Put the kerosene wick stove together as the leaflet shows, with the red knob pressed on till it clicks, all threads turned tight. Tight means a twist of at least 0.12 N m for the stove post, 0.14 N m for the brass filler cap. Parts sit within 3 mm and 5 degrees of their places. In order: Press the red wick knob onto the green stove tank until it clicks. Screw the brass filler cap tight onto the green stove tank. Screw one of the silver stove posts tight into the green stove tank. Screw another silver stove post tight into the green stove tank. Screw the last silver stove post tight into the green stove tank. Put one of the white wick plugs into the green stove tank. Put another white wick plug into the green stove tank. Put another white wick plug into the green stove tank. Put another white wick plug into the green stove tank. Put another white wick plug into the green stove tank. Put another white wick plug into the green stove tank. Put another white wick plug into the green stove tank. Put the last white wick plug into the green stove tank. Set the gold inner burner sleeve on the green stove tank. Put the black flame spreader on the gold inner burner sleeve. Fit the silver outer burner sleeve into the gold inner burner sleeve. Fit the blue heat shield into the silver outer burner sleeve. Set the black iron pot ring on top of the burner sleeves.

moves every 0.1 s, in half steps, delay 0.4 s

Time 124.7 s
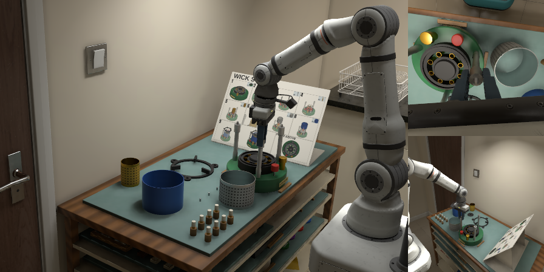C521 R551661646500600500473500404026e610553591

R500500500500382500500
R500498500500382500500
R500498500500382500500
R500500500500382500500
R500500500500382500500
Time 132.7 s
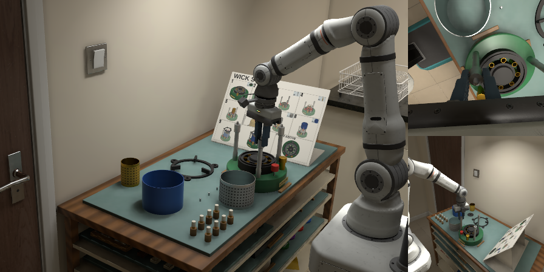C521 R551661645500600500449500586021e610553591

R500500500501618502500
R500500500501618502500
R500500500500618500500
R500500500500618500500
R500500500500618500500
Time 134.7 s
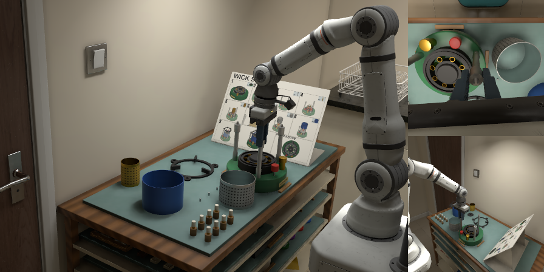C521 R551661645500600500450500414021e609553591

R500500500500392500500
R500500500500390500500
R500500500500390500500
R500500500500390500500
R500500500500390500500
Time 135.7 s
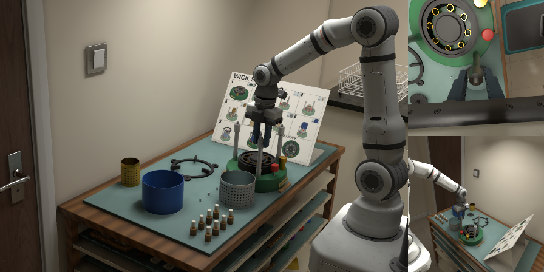C521 R551661646500600500581500442028e610553591

R500500500502390499500
R500500500502390499500
R502500499500390500500
R502500499499390498500
R500498500499390498500
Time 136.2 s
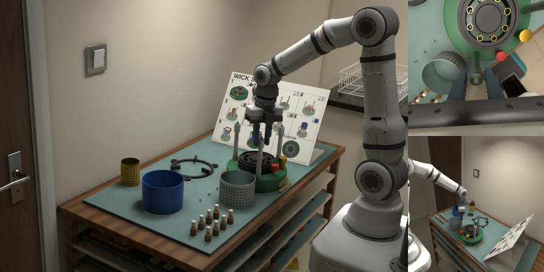C521 R551661646499600500591501541028e610553591

R498500501500390500500
R500500500500390500500
R502500499502390499500
R500500500500390500500
R500500500500390500500
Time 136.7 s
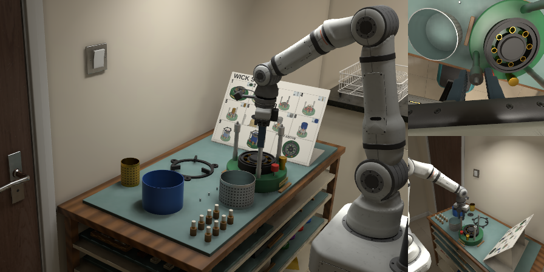C521 R551661645500600499511501599028e610553591

R500498500500390500500
R500498500500390500500
R500500500500390500500
R500500500500390500500
R500500500500390500500
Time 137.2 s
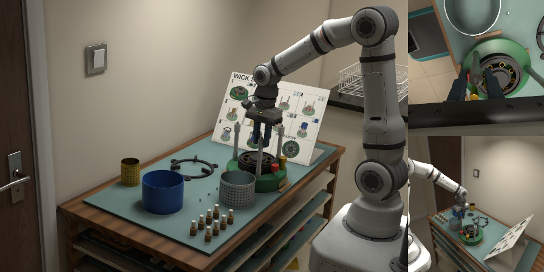C521 R551661645500600500420500560028e610553591

R500500500500398500500
R500500500500436500500
hold
hold
hold
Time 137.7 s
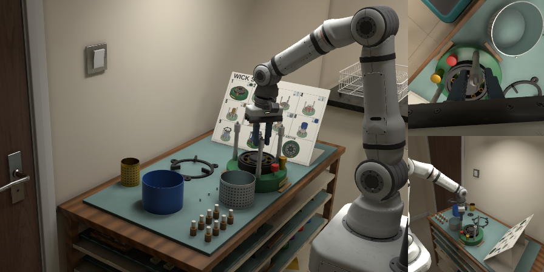C521 R551661645500600500408500461028e610553591

R500500500500544500484
R500500500500588500500
R500500500501604502500
R500500500501606502500
R500500500500606500500
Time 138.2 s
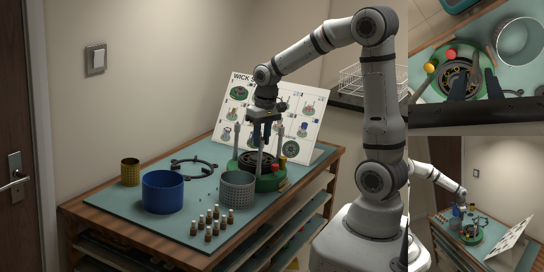C521 R551661645500600500414500449028e610553591

R500500500500606500500
R500500500500606500500
R500500500500606500500
R500500500500606500500
R500500500501606502500
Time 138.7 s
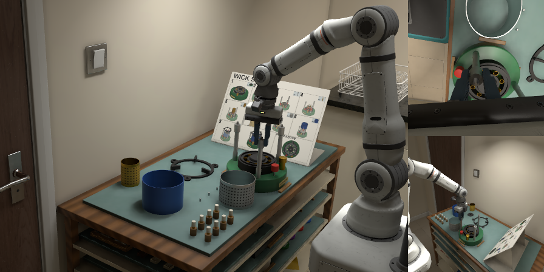C521 R551661645500600500410500543021e610553591

R500500500501606502500
R500500500501606502500
R500500500501606502500
R500500500501606502500
R500500500501606502500
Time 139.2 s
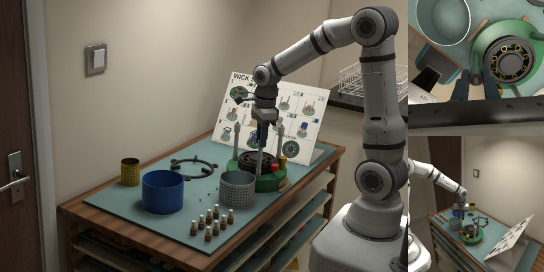C521 R551661645500600500487500599021e609553591

R500500500501606502500
R500500500501606502500
R500500500501606502500
R500500500501606502500
R500500500501606502500
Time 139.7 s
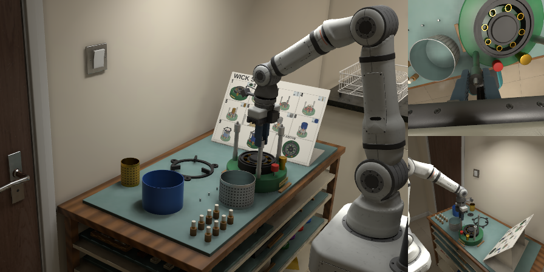C521 R551661646500600500577500564021e609553592

R500500500501606502500
R500500500501606502500
R500500500501606502500
R500500500500604500500
R500500500502604499500
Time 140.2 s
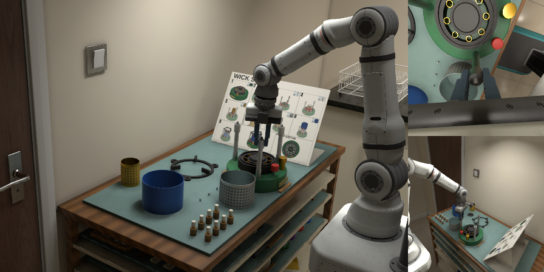C521 R551661646500600499595500470021e609553592

R500500500502606499500
R500500500500608500500
R500500500500490500500
hold
hold
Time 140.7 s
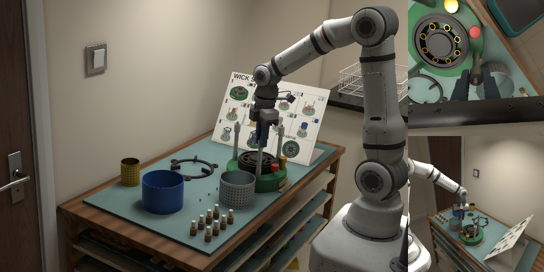C521 R551661646500600500527500404021e609553592

hold
hold
R500500500500526500500
R500500500500548500500
R500500500500538500500
hold
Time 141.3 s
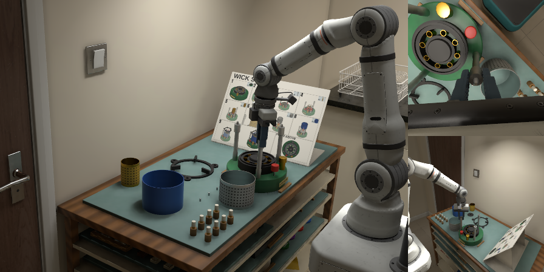C521 R551661646500600500521500402021e609553592

hold
hold
R500500500500502500510
hold
hold
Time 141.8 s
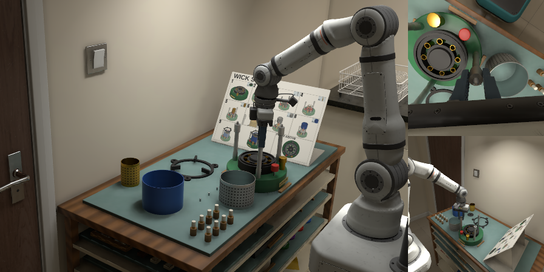C521 R551661646500600500498500400021e609553592

hold
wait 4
R500482500
R499464498500500500493
R493454488500498500500
R482458476500494500500
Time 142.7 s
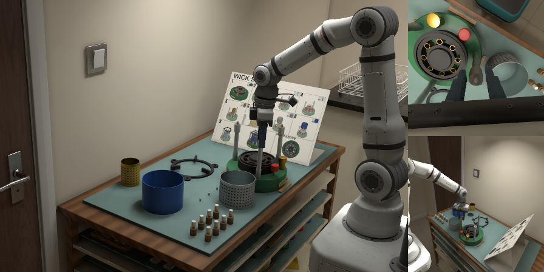C521 R551662646500600500497500400031e609553592

R462478451500490500500
R446498428500486500500
R438514419500484500500
R437524417500482500500
R438530419500480500500
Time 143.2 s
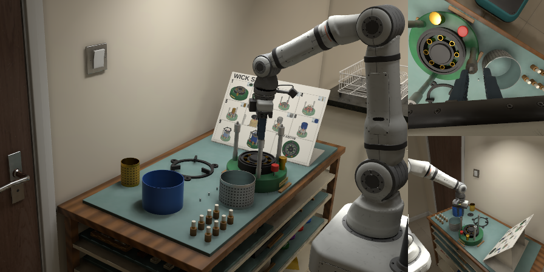C521 R549653643500600500499500400024e612552588

R437534420498478501500
R439542423498478501500
R443552428498478501500
R451566434500478500500
R457578445500480500500
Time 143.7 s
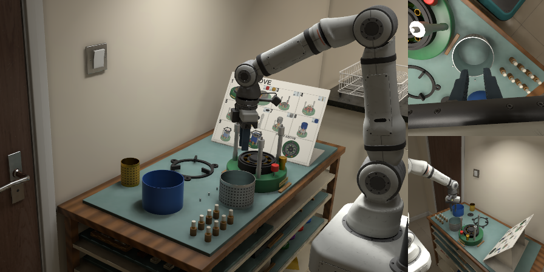C521 R533657621500600501515501401024e607553585

R469584459498484501500
R478584474498486501500
R490564488
R496540495498496501500
R500518500
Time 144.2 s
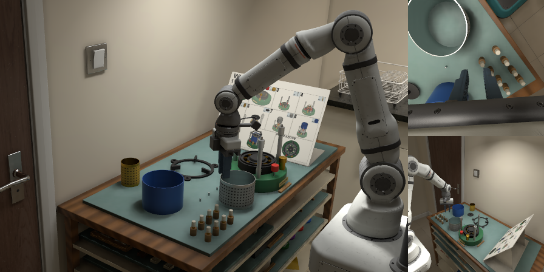C521 R519672602501600501535500406024e591557585

hold
hold
hold
R502506499
R502514499500498500500
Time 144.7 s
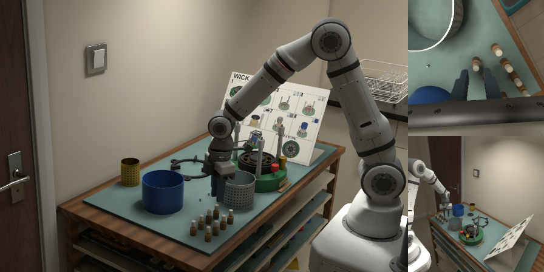C521 R516687599500600500541500409024e581562586

R500524500
R500528500
R500524500
R500514500
hold
R500500500500500500484
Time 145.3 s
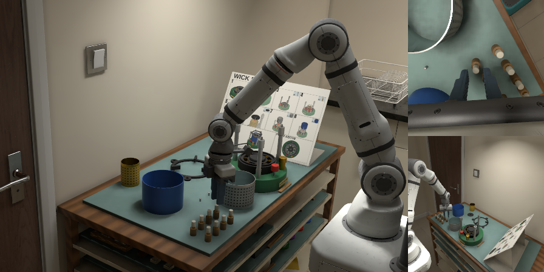C521 R516690599500600500542500409024e579563586

hold
R500500500500504500500
hold
hold
hold
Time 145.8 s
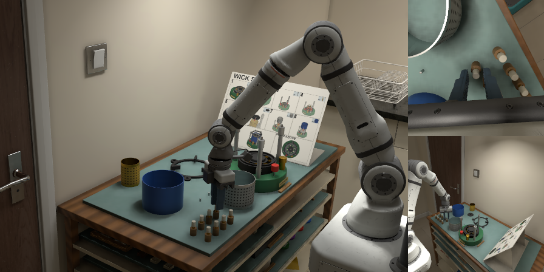C521 R516694599500600500542500409024e576564586

R500500500500500500496
R500500500500500500504
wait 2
R500482500
R500462500
R504440505500504500500
R506426513502510499500
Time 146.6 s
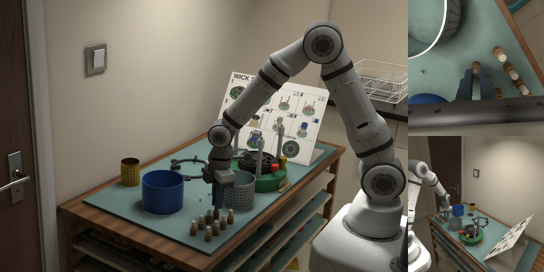C521 R516694599500600500540500408011e576564586

R514420533502516499500
R522424552500520500500
R530436571500524500500
R535448583500528500500
R537462589502530499500
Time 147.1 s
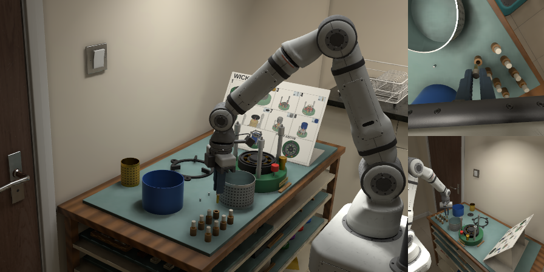C521 R517680601500600500536500407011e584560585

R538470593502532499500
R539478595502532499500
R539482595500534500500
R538486596500534500500
R539492598502532499500
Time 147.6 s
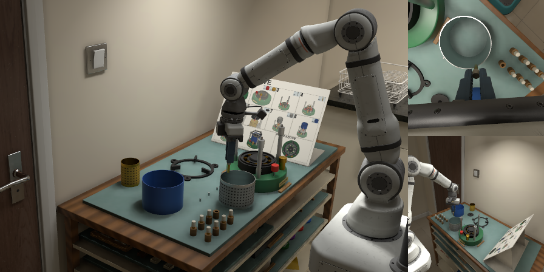C521 R525665622500600500511500401011e597556589

R539496598502532499500
R540500596502530499500
R539508595502528499500
R538518593502526499500
R530534581503522500500
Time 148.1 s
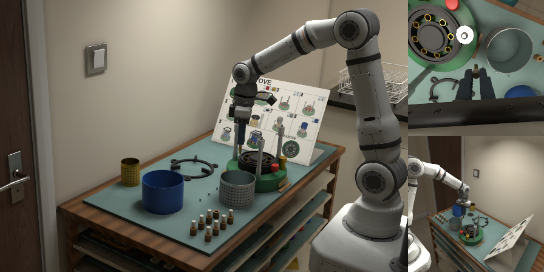C521 R536661649500600499480500402011e600556596

R524546561501516502500
R515542534500510500500
R506532513502506499500
R500518503
hold
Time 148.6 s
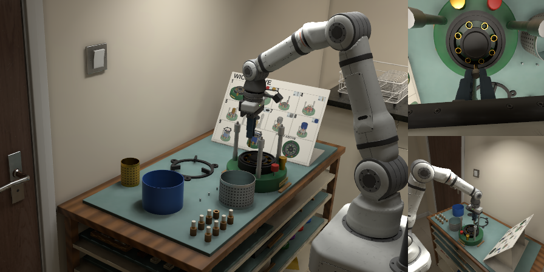C521 R545666673500600500457500410011e598560609

hold
R502498499
hold
hold
R500502500
R497506500
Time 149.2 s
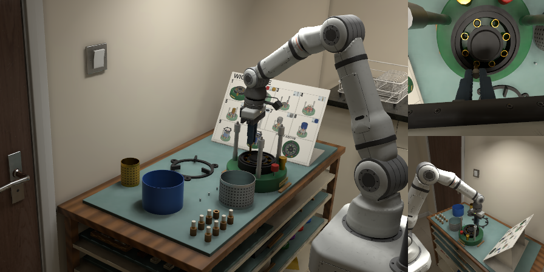C521 R547672676500600500453501412011e596563614

R496510498
R499510498
R502510499
R500510500
R500510500
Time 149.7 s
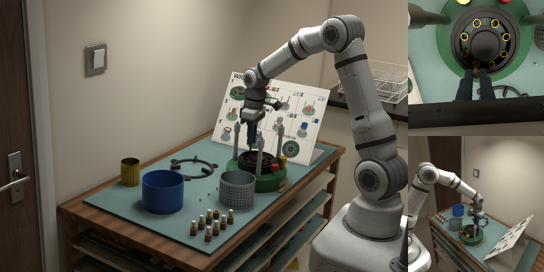C521 R546673676500600500453501412011e596563614

R500510500
R500512500
R500514500
R500516500
R500516500
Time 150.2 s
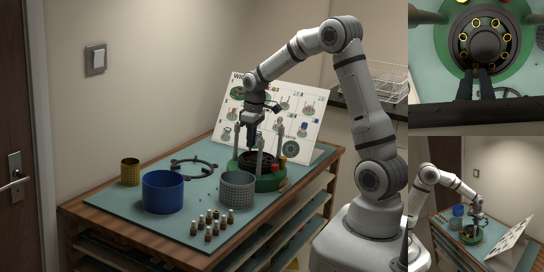C521 R546676676500600501453501412011e595564615

R500516500
R500516500
R500516500
R500518500
R500518500
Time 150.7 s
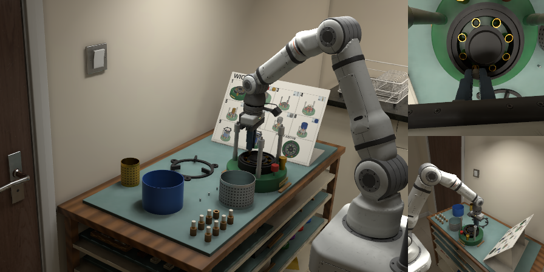C521 R546678676500600501453501412011e594565616

R500518500
R502514499
R502510499
hold
hold
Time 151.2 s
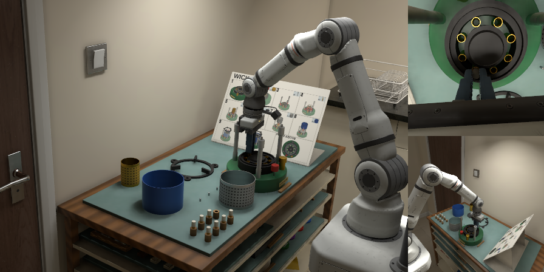C521 R546681676500600501453501412011e593566617

R500506500498500501510
R500504500498500501506
hold
R500502500
hold
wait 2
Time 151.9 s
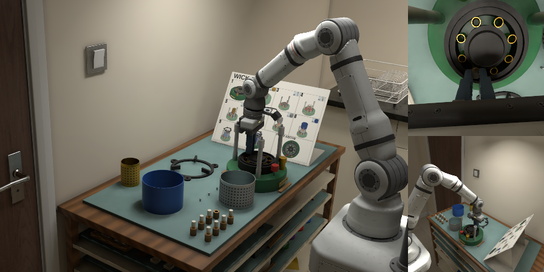C521 R546681676500600500453500412014e593566618

hold
R500480497500498500500
R499460493500492500507
R493448469502480499500
R487448443502466499500
R481460417500450500500
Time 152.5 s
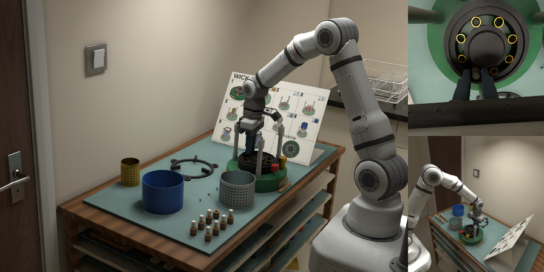C521 R546682676500600500453500412017e593566618

R477474403499440498500
R475488397499432498500
R473496395497426500500
R473502395498422501500
R473506395500420500500
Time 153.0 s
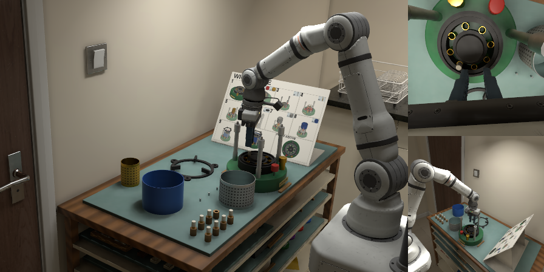C521 R543670664500600501477501403024e597560607

R473508395499418498500
R473512395497416500500
R473516395498420501500
R473520395498422501500
R475528397499426498500
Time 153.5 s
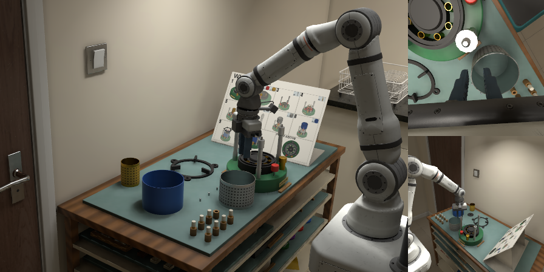C521 R537669636500600501546501411024e600555593

R474538402499434498500
R477550415498444501500
R484558433498454501500
R490552459497470500500
R494538484497484500500
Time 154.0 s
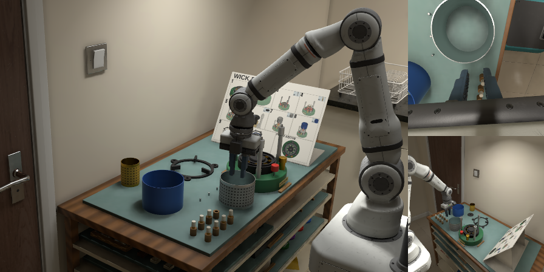C521 R530674607500600501594500466024e598555585

R499520496
hold
R500500500500500500500
hold
hold
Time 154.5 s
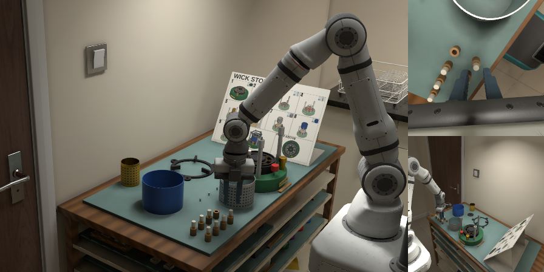C521 R526687592500600500600500503024e588558582

R500506500
R500512500500498500500
R500520500
R500526500
R500522500
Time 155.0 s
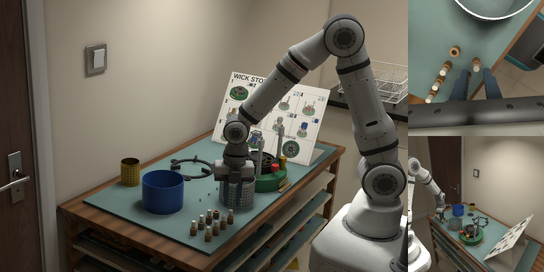C521 R526687592500600500600500503024e587559582

R500514500
hold
R502500499500500500484
R500500500500502500500
R500500500500504500500
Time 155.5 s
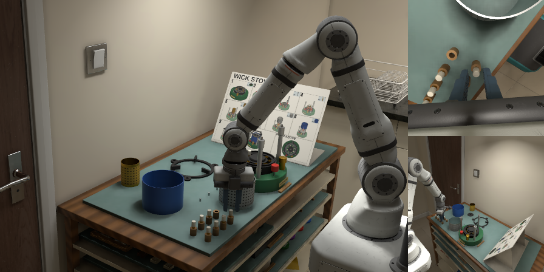C521 R526693592500600500600500504024e583560583

hold
hold
hold
hold
R500500500500500500497
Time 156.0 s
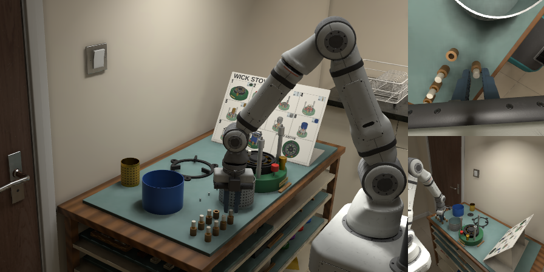C521 R526694592500600500600500502012e583561583

R500500500500500500497
R500500500500500500497
R500500500500500500497
R500496500500500500497
R500480500500500500497
R503464500500500500497
R517460504501500502497
R536462509500500500497
R565466516500500500497
R592470523500500500497
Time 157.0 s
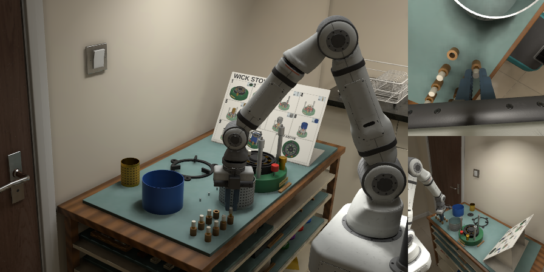C521 R526691592500600500600500502011e584560583

R604474526500500500497
R604476529500500500497
R599476535500500497497
R594476545500500497497
R579476562502500499497
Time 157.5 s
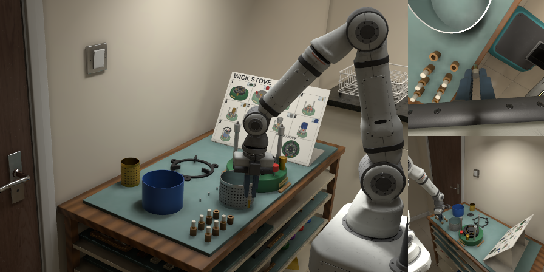C521 R542681596499600500600501503011e601554582

R560474580502500499497
R532472595500500497497
R507474603502500499497
R487476607502498499497
R474478607502498499497
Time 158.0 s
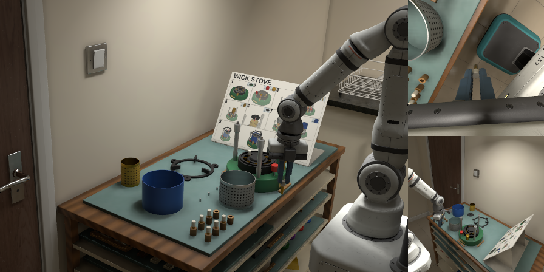C521 R567674609499600500600501503011e625551577

R467484608502500499497
R465490606502500499497
R466502600502500499497
R469516588500500500497
R479524556500500500497
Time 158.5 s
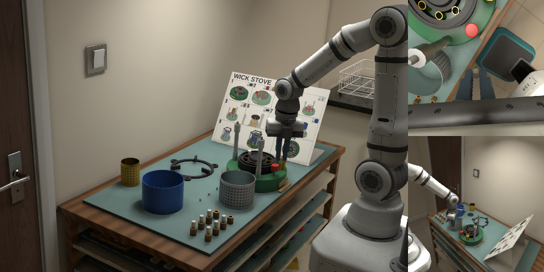C521 R565668637500600500600500503011e619551583

R490526526503500500497
R498516507503500500497
R500504503501500502497
R500500500500500500497
R502500499500500500497
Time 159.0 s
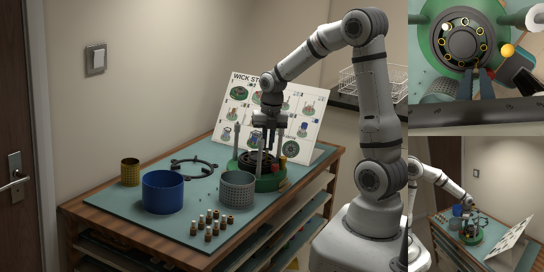C521 R558671658500600499600500503011e606556600

R500500500500500500497
R500500500500500500497
R500502500500500500497
R502504499500500500497
R503508500500500500497
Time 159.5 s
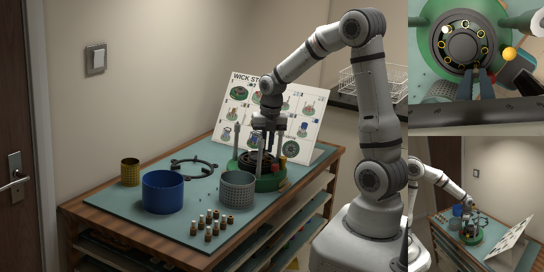C521 R558672659500600500600500503011e605556602

R503510500500500500497
R500510500500500500497
R500508500500500500497
R500510500500500500497
R500512500500500500497
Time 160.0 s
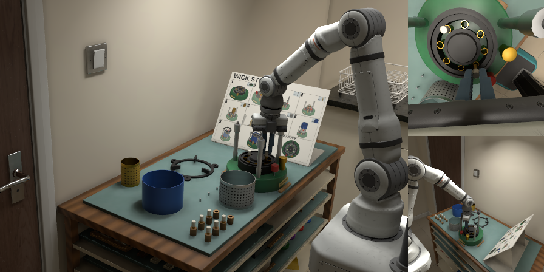C521 R558674659500600500600500503011e605556602

R500512500500500500497
R500512500500500500497
R500512500500500500497
R500512500500500500497
R502512499500500500497
